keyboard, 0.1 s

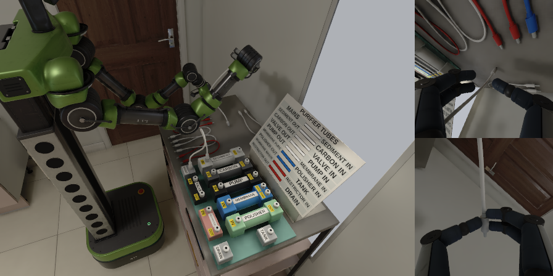R 150 504 1062, -29 23 93, -72 -69 -5, 5, tips 0 -11 126, 12 11 130, -12 12 130. L 35 795 1048, 40 80 -45, 36 31 88, 25, tips 0 22 130, 12 -21 131, -12 -21 131. Base. Camera 1757, 1 70 72, 100 -1 0

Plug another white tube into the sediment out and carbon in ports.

R> w1 x5 L> w1
